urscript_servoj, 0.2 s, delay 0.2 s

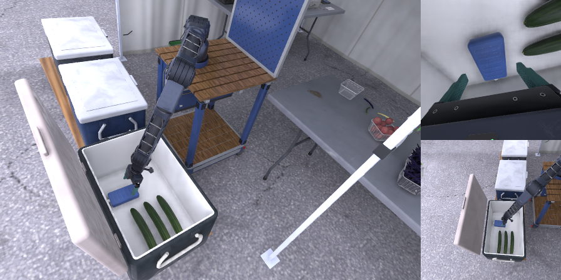R joints -50 82 -16 85 13 1 39, 771 360 132, 34 -1 -94, 4 100 0, 108. Camera 1043 1151 1444, -50 -48 -72, -81 56 18
servoj([-0.8808, 1.4370, -0.2770, 1.4780, 0.2267, 0.0138, 0.6834])
rq_move(4)

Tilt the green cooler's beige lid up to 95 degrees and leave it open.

servoj([-0.8480, 1.5298, -0.2781, 1.3481, 0.2218, 0.0439, 0.6748])
